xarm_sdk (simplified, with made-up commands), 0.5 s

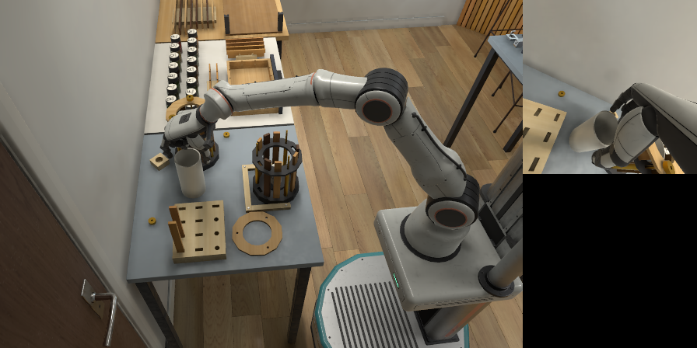R 750 -340 989, -2 -9 -100, 95 -31 1, 69, tips 21 5 177, 21 128 178, 9 62 105, -14 57 94, -31 55 84. Base. Camera 618 544 1950, -8 -63 -77, -99 12 0
arm.set_servo_cartesian([750.3, -339.9, 988.9, 179.4, 5.0, 72.2])
arm.set_gripper_position(431)
arm.move_thumb(20.9, 4.8, 177.0)
arm.move_index(21.2, 128.2, 178.1)
arm.move_middle(9.0, 62.2, 105.0)
arm.move_ring(-13.9, 56.9, 93.7)
arm.move_little(-30.6, 55.4, 84.4)
base.move(0.0, 0.0, 0.0)

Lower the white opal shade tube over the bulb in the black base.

arm.set_servo_cartesian([750.8, -339.8, 985.2, 179.3, 5.0, 72.1])
arm.set_gripper_position(388)
arm.move_thumb(20.9, 11.3, 177.0)
arm.move_index(21.2, 120.2, 178.1)
arm.move_middle(9.0, 62.1, 105.0)
arm.move_ring(-13.9, 56.4, 93.3)
arm.move_little(-30.2, 55.3, 83.6)
